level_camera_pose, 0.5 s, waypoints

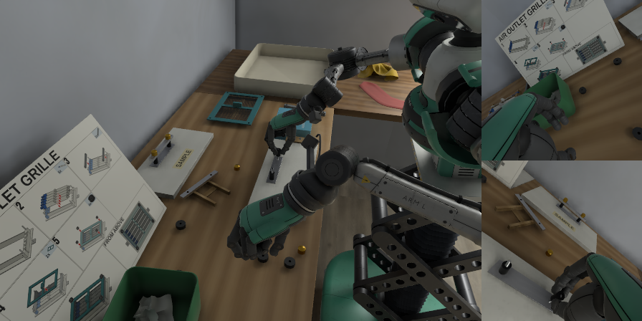R 116 571 869, -4 100 1, -97 -4 26, 6, tips 15 36 124, 24 56 126, 7 58 125, -10 41 60, -22 40 54. L 36 487 421, 1 100 0, 100 -1 2, 34, tips 15 -22 124, 23 -72 125, 6 -71 126, -10 -40 66, -22 -39 60. Camera 638, 0 57 82, 100 0 0
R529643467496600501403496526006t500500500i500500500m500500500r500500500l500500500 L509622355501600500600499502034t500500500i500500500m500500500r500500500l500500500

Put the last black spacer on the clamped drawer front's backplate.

R529646467496600501403496526010t500498500i500502500m500502500 Li501500500
